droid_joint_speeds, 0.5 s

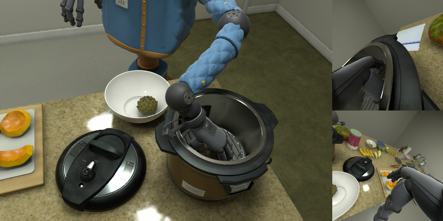R joints 114 9 -77 105 -103 103 -88, 431 28 371, 0 0 -100, 100 0 0, 96, tips 17 -13 122, 29 106 124, 6 107 125, -18 107 121. L joints 96 45 -106 58 65 -93 111, 593 531 153, 0 0 -100, 12 -99 0, 70, tips 17 -5 124, 28 -91 125, 6 -91 125, -16 -86 121. Torso joints 451. Camera 1022 589 824, -60 -27 -76, -47 88 5

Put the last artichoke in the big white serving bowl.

[-0.01, 0.00, 0.01, 0.00, -0.01, 0.01, 0.00, 0.00, 0.000, 0.000, 0.000, 0.000, 0.000, 0.000, 0.000, 0.000, 0.000, 0.000, 0.000, 0.000, 0.34, 0.04, -0.01, 0.06, 0.03, -0.21, -0.25, 0.43, 0.000, 0.000, 0.000, 0.000, 0.000, 0.000, 0.000, 0.000, 0.000, 0.000, 0.000, 0.000, 0.000]
